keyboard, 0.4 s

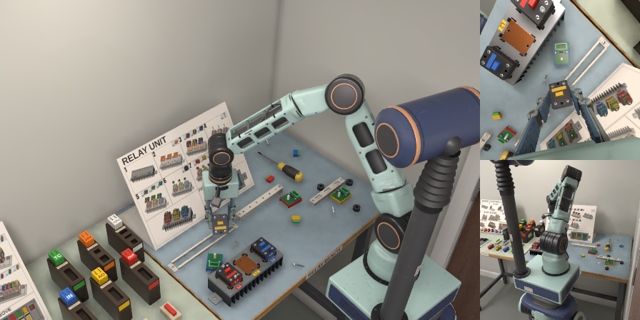R -11 1287 1215, 1 100 4, -99 2 -16, 44. Base. Camera 1382, 2 65 76, 100 -4 0

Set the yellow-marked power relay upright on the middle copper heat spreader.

> d25 r18 s58 k23 q18 l8 x9
